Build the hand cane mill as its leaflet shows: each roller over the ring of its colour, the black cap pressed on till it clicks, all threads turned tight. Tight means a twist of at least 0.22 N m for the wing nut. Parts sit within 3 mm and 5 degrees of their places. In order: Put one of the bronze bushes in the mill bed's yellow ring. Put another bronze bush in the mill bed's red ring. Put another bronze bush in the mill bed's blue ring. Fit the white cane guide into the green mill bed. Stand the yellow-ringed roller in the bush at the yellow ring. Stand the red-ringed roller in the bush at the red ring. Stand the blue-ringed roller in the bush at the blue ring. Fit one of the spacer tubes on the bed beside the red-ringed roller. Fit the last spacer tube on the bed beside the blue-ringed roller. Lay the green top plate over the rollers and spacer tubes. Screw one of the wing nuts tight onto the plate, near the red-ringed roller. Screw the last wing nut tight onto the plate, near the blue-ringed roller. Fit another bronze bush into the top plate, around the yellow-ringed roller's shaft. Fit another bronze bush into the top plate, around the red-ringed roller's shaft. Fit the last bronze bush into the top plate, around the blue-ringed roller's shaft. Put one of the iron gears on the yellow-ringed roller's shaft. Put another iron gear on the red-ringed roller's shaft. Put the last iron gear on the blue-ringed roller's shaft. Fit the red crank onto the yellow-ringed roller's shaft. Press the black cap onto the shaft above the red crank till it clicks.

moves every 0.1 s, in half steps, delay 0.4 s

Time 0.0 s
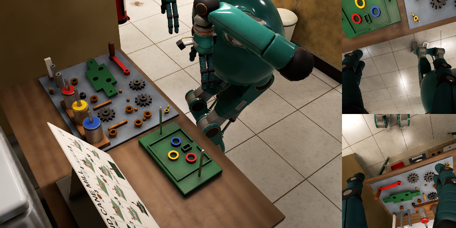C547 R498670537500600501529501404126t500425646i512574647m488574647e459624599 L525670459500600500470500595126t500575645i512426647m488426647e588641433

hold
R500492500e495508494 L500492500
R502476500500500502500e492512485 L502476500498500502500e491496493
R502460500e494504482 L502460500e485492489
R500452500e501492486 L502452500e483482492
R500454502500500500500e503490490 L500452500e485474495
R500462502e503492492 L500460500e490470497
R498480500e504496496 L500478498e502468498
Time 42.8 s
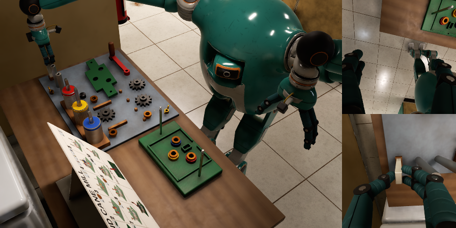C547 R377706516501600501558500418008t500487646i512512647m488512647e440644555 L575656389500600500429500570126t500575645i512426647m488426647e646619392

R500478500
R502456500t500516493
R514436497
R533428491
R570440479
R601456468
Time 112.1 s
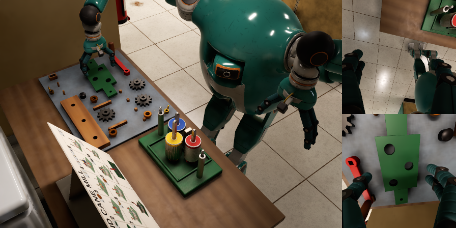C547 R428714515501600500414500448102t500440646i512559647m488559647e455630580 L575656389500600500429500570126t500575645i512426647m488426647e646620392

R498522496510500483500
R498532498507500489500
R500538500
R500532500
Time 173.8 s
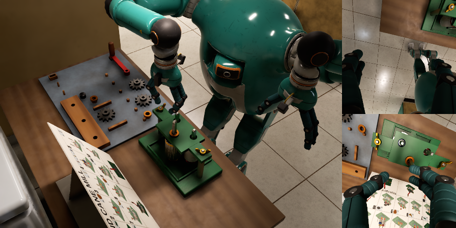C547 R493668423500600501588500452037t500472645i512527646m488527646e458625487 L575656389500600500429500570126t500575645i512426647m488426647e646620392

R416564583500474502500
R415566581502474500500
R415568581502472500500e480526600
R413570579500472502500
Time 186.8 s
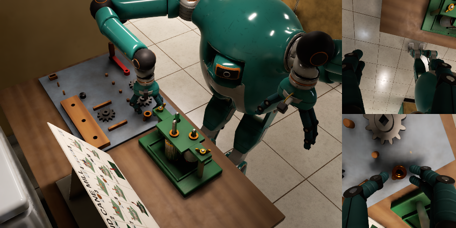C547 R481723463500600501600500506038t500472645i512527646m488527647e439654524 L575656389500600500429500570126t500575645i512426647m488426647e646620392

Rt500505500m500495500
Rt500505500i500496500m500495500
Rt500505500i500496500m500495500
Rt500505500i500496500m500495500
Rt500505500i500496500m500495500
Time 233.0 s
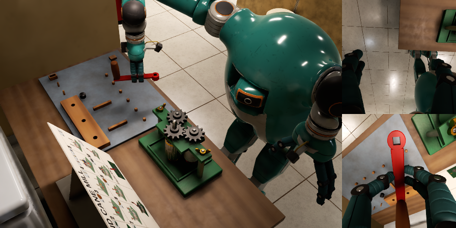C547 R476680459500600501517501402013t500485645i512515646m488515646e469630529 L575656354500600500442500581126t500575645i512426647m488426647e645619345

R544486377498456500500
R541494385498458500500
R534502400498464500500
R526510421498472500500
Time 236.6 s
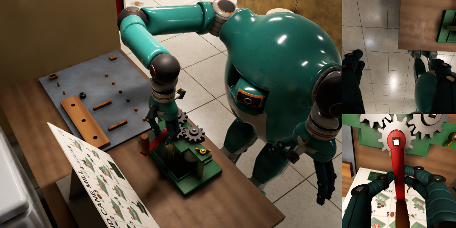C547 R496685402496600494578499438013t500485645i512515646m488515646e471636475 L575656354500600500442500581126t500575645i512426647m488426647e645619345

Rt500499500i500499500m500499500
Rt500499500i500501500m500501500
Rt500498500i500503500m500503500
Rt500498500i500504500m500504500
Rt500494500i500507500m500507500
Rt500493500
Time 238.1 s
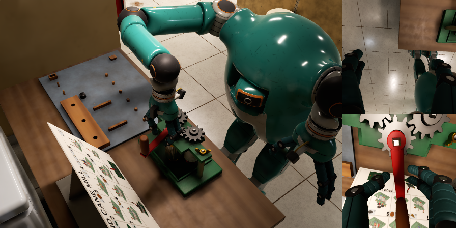C547 R496683402496600494578499438032t500475645i512524647m488524647e471635475 L575656354500600500442500581126t500575645i512426647m488426647e645619345

R408524587502502500500e474510599
R409542591502502500500
R412550591502502500500
R416554591504502500500
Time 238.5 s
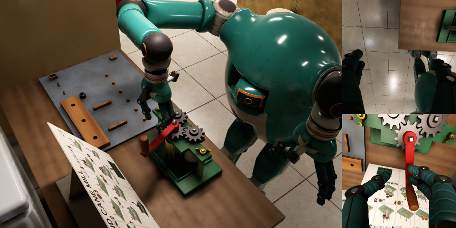C547 R487673411497600494578499437032t500475645i512524647m488524647e468631487 L575656354500600500442500581126t500575645i512426647m488426647e645620345

R418556590
R418558590502502500500e507516588
R416556591502504500500e512510581
R416554591
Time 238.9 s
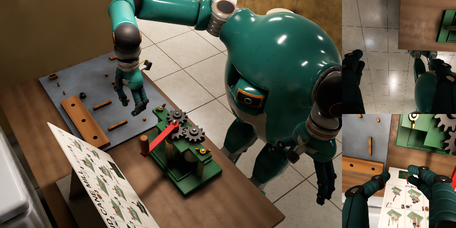C547 R467682431497600496577499436032t500475645i512524647m488524647e464637510 L575656354500600500442500581126t500575645i512426647m488426647e645620345

R416552591502502500500
R417554593502502498500
R414550591502502500500
R414550589502502500500
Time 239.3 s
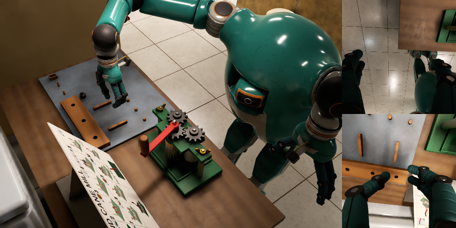C547 R451693449498600497576499435032t500475645i512524647m488524647e466640524 L575656354500600500442500581126t500575645i512426647m488426647e645620345

R422546582502502500500e506506518
R431540573502502500500
R444530560
R458524542
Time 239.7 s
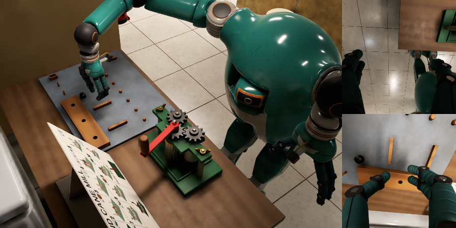C547 R431706471500600498575499433032t500475645i512524647m488524647e469644537 L575656354500600500442500581126t500575645i512426647m488426647e646619345

R474514525
R491506511
hold
hold
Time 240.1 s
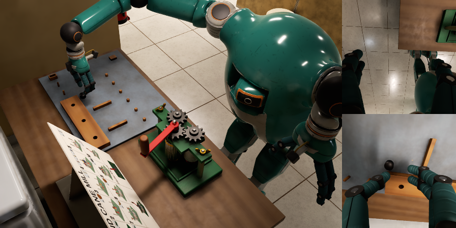C547 R416714487501600499574499433032t500475645i512524647m488524647e470646538 L575656354500600500442500581126t500575645i512426647m488426647e645620345

hold
R498512498502502500500
R496526498504502500500
R498538498
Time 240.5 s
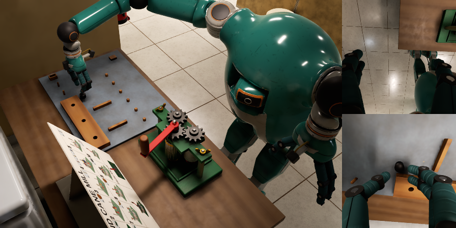C547 R414716489500600499574500433032t500475645i512524647m488524647e470647538 L575656354500600500442500581126t500575645i512426647m488426647e645619345

R500542500
R502536502
R500526500
R500514500
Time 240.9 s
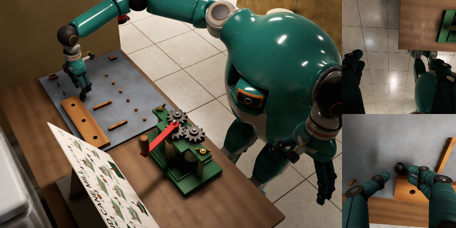C547 R414721489500600501573501432032t500475645i512524647m488524647e469649537 L575656354500600500442500581126t500575645i512426647m488426647e645619345

hold
hold
Rt500504500i500495500m500494500
hold
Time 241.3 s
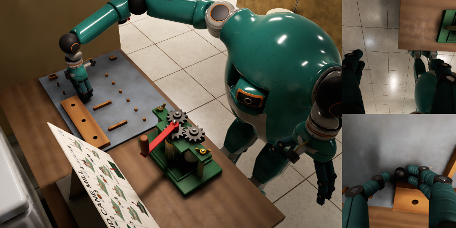C547 R414726489500600501573501432032t500475645i512524647m488524647e469652536 L575656354500600500442500581126t500575645i512426647m488426647e645619345

Rt500504500i500495500
Rt500504500i500495500m500494500
Rt500504500i500495500m500494500
Rt500504500i500495500m500494500
Rt500500501i500495500m500494500
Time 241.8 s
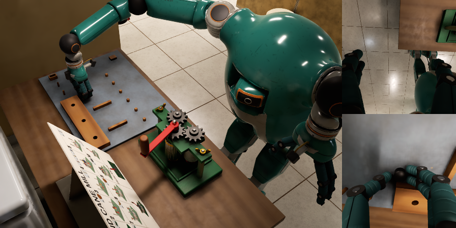C547 R414726489500600501573501432023t500479645i512520647m488519647e469651536 L575656354500600500442500581126t500575645i512426647m488426647e645619345

Rt500503499i500497499m500496499
Rt500512495i500492496m500491496
Rt500520491i500487494m500486494
R500488500t500522490i500485494m500485493
R500464500m500484493
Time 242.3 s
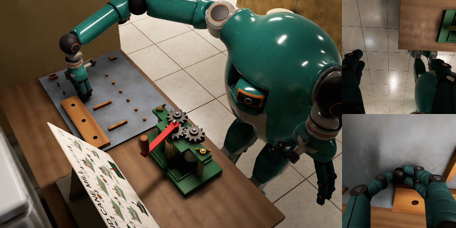C547 R414726489500600501573501432017t500480646i512515647m488514648e469651536 L575656354500600500442500581126t500575645i512426647m488426647e645619345

R509440491
R526424479
R549420463
R573426441e504464504
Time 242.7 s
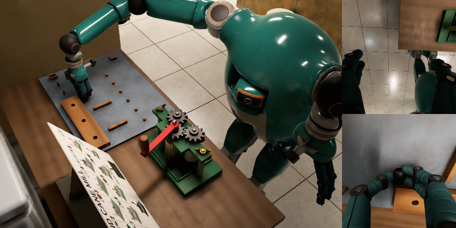C547 R414724489500600501573501432013t500483645i512513646m488514647e469650537 L575656354500600500442500581126t500575645i512426647m488426647e645619345

R587436427e502470496
R595442422500502498500e496478484
R597446422
R597450422
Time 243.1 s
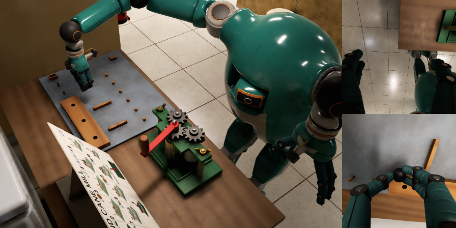C547 R422708483500600501573501432013t500483645i512513646m488514647e470643539 L575656354500600500442500581126t500575645i512426647m488426647e645620345

R597450422
R597448420
R597450420500502498500e485482433
R597452420e488476423
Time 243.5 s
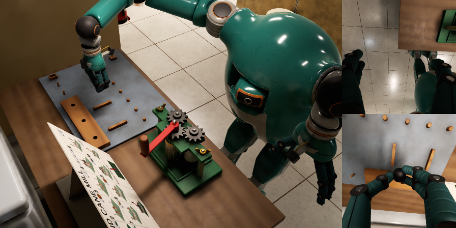C547 R443696466500600501573501431013t500483645i512513646m488514647e469639534 L575656354500600500442500581126t500575645i512426647m488426647e645619345

R599454420
R600456418498500500500
R600462418
R600468418500502498500
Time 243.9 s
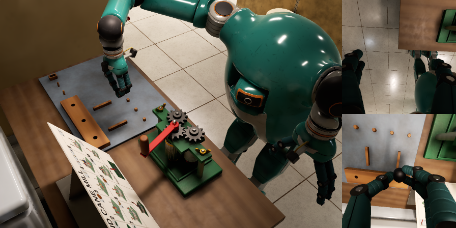C547 R464684448500600501572501431013t500483645i512513646m488514647e466635519 L575656354500600500442500581126t500575645i512426647m488426647e645619345

R595480422e516482400
R584492431e520484416
R567502445
R548510461
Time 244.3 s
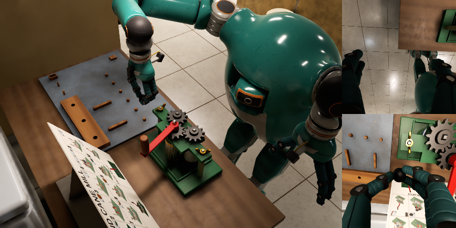C547 R486675430499600501572501430013t500483645i512513646m488514647e466631497 L575656354500600500442500581126t500575645i512426647m488426647e645619345

R528510477498500500500m500483492
R511506491
hold
hold
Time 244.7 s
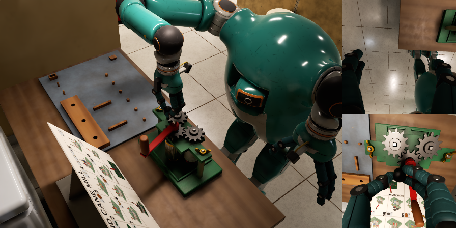C547 R503674416500600501571501430013t500483645i512513646m488514647e470629481 L575656354500600500442500581126t500575645i512426647m488426647e645619345

hold
hold
hold
R500502500498500498500
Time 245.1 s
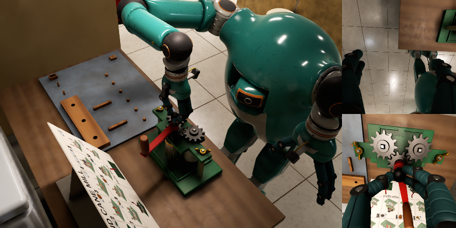C547 R505675414500600500571500430013t500483645i512513646m488514647e471630479 L575656354500600500442500581126t500575645i512426647m488426647e645619345

R500506498496500498500
R500510500496500500500
R500510500
R500510500
R502512500
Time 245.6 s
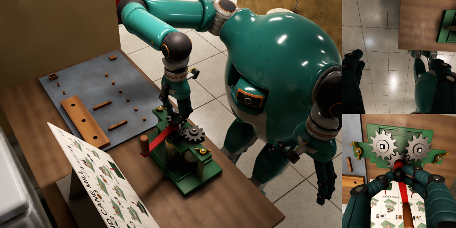C547 R505676414500600499571499430013t500483645i512513646m488514647e470630480 L575656354500600500442500581126t500575645i512426647m488426647e645619345

R500512500
R500512500
R500512500
R500510500
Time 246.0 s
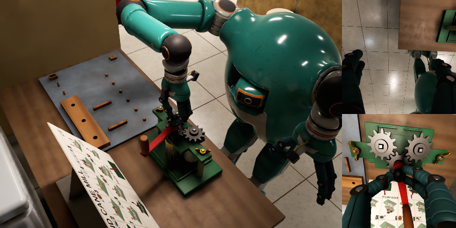C547 R505678414500600498571498430013t500483645i512513646m488514647e470632480 L575656354500600500442500581126t500575645i512426647m488426647e645619345

R500510500
R500512500
R500516500
R500518500
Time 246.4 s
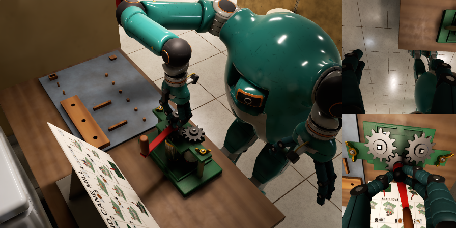C547 R505681414500600498571498430013t500483645i512513646m488513646e470633480 L575656354500600500442500581126t500575645i512426647m488426647e645619345

hold
R500516500
hold
hold
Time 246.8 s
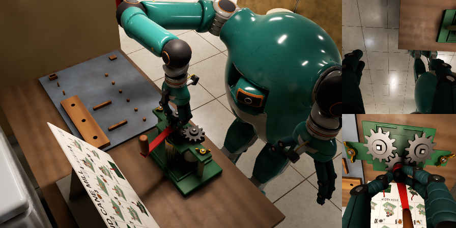C547 R505681414500600497571498430012t500484644i512513646m488513646e469633480 L575656354500600500442500581126t500575645i512426647m488426647e645619345

R500512500
R500508500
R500504500
R500500500
R500496500
R500494500
R500494500
hold
